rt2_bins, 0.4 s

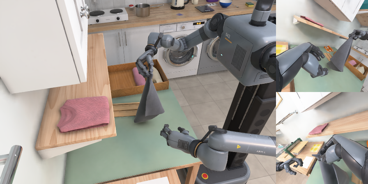R 542 -14 1168, -9 86 -50, 99 11 -1, 0, tips 16 36 124, 24 51 125, 6 49 126, -14 43 56. L 492 231 1039, -13 -86 -49, -97 22 -12, 38, tips 17 -19 124, 26 -74 125, 6 -74 124, -13 -40 67. Base. Camera 714 732 1699, -12 -76 -64, -98 19 -5

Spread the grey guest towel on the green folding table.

0 129 124 134 127 126 151 255 128 128 128 128 128 128 128 128 128 128 128 128 153 113 121 127 137 103 152 128 128 128 128 128 128 128 128 128 128 128 128 128 128 128
